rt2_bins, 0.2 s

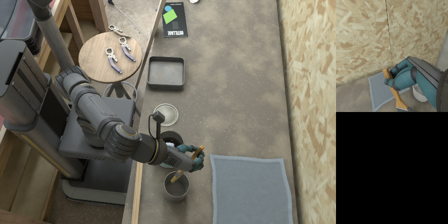R 438 -189 321, 53 55 -64, 72 -69 1, 4, tips 14 31 104, 17 47 105, 4 47 105. Camera 365 -435 1015, -2 46 -89, 99 11 3

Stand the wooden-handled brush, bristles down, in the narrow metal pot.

0 125 125 109 124 122 130 255 128 128 128 128 128 128 128 128 128
